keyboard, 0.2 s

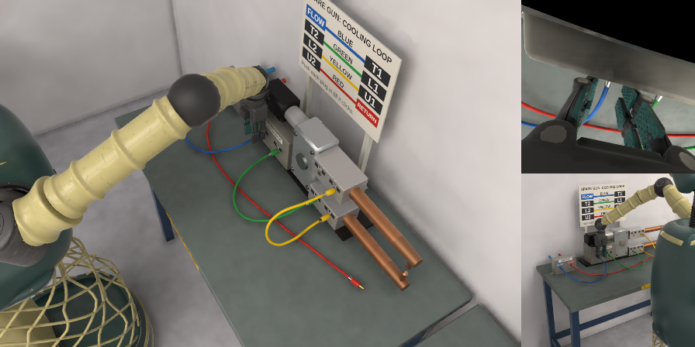R -11 1230 1184, 0 100 -1, 51 -1 -86, 36. Camera 1321, 1 78 63, 100 -1 0

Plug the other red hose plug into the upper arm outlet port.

> d3 r37 s30 e1
